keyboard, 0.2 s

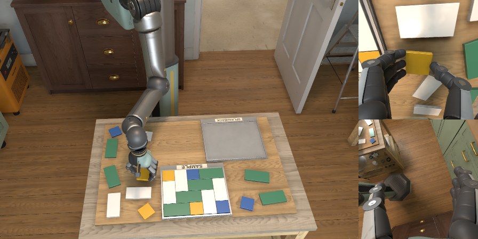R -671 731 1575, -9 80 -60, -99 1 16, 126, tips 0 -75 145, 23 74 147, 0 74 147, -23 74 147. L -148 1171 747, 2 100 -1, -100 2 10, 45, tips 0 32 144, 23 -31 146, 0 -31 146, -23 -31 147. Base. Camera 2063, 0 75 66, 100 0 0

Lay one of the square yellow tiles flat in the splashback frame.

L> d30 r16 w11 k7 q1 l1 x15
